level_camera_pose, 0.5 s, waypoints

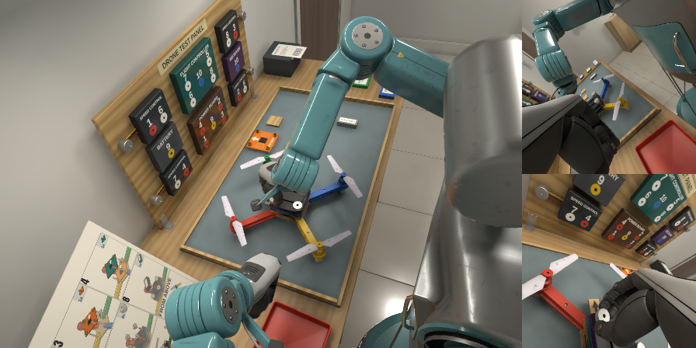R -44 678 514, 0 100 0, -37 0 93, 14, tips 15 32 123, 24 62 125, 6 60 125. L -56 595 238, 0 100 0, -40 0 -92, 0, tips 21 -44 80, 17 -47 124, 6 -43 74. Base. Camera 778, -8 75 66, 99 11 0
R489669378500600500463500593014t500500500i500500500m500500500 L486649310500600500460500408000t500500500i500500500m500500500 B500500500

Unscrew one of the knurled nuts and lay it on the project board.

R489669379501600500400500507000t500510497i499492498m500495499 Lt501500499i499499501
